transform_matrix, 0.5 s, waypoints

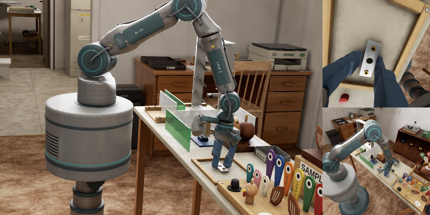R 318 -410 18, -10 4 -99, -93 35 11, 34. Base. Camera -861 -1468 658, 62 74 -26, 78 -63 7
matrix: -0.356 -0.929 -0.101 0.318 -0.935 0.353 0.040 -0.410 -0.001 0.109 -0.994 0.018; gripper: 0.034
base: 0.000 0.000 0.000

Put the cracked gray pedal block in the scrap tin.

matrix: -0.357 -0.930 -0.091 0.332 -0.934 0.355 0.035 -0.386 0.000 0.098 -0.995 0.089
